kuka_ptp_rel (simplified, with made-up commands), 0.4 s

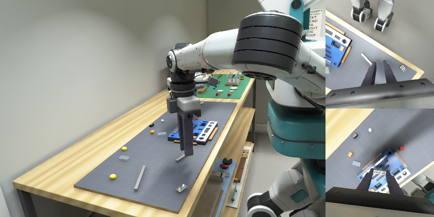R joints 93 16 -81 93 93 -100 -44, 439 -24 67, 1 0 -100, -85 -52 -1, 47. L joints 129 52 -122 118 -69 80 -92, 392 234 69, 0 -1 -100, -51 86 -1, 26. Torso joints 227. Base. Camera 258 874 408, 28 -91 -31, -96 -27 -8

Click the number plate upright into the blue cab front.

R: PTP_REL {A1 -1.57, A2 -0.72, A3 1.64, A4 10.41, A5 0.89, A6 -0.72, A7 -23.57}
R: GRIP(36.9)
L: PTP_REL {A1 0.62, A2 13.84, A3 -1.34, A4 -0.99, A5 -5.75, A6 6.54, A7 8.46}
